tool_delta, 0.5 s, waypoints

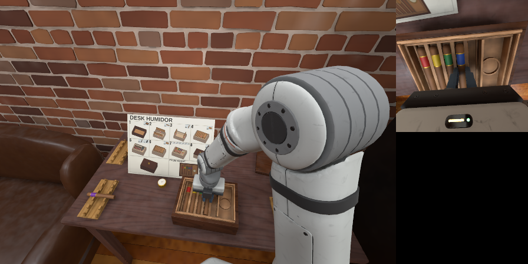R 39 632 348, 0 100 0, 99 0 -16, 16. Base. Camera 707, 0 64 77, 100 0 0

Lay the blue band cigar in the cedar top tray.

R500500499500500500515 B500500500
